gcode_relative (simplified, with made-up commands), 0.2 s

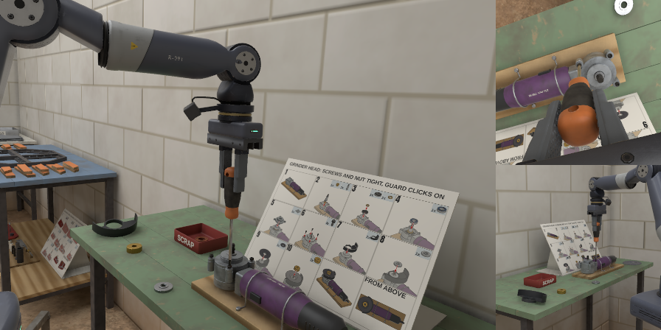R 553 58 250, 1 0 -100, -38 92 -1, 31. Camera 348 -617 411, 32 93 -17, 95 -32 6

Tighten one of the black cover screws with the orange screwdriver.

G91 G1 X-0.6 Y1.2 Z0.0 A0.6 B-0.3 C-25.2 S0.2
